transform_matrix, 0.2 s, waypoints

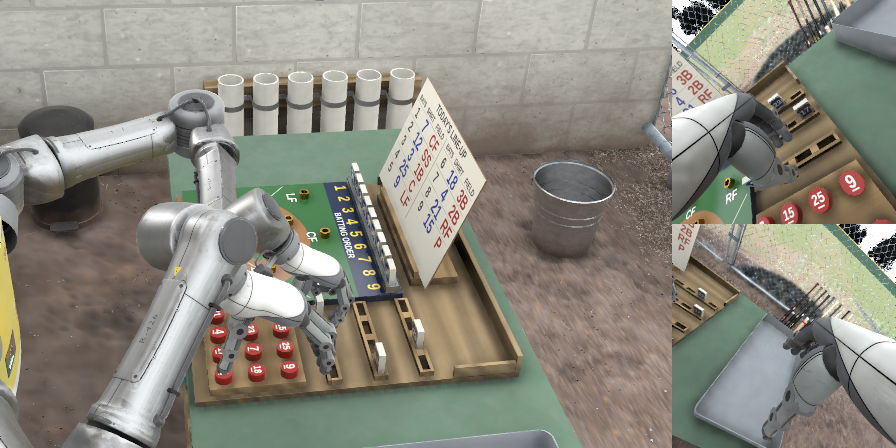R 495 -302 1189, 0 0 -100, 100 0 0, 104, tips 9 -10 133, 25 112 135, 7 113 135, -11 113 131. L 621 41 949, 0 0 -100, -100 0 0, 34, tips 14 -26 134, 26 -76 135, 7 -76 135, -11 -43 71. Base. Camera 364 -1216 2039, 18 80 -57, 98 -18 5
right matrix: 0.000 1.000 -0.003 0.495 1.000 0.000 0.001 -0.302 0.001 -0.003 -1.000 1.189; gripper: 0.104; thumb: 0.009 -0.010 0.133; index: 0.025 0.112 0.135; middle: 0.007 0.113 0.135; ring: -0.011 0.113 0.131
left matrix: 0.000 -1.000 0.002 0.621 -1.000 0.000 0.003 0.041 -0.003 -0.002 -1.000 0.949; gripper: 0.034; thumb: 0.014 -0.026 0.134; index: 0.026 -0.076 0.135; middle: 0.007 -0.076 0.135; ring: -0.011 -0.043 0.071
base: 0.000 0.000 0.000

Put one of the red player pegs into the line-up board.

right matrix: 0.000 1.000 -0.004 0.497 1.000 0.000 0.001 -0.302 0.001 -0.004 -1.000 1.188
left matrix: 0.000 -1.000 0.002 0.623 -1.000 0.000 0.003 0.041 -0.003 -0.002 -1.000 0.948; thumb: 0.015 -0.025 0.134; index: 0.026 -0.075 0.135; ring: -0.011 -0.043 0.070
base: -0.019 0.000 0.000
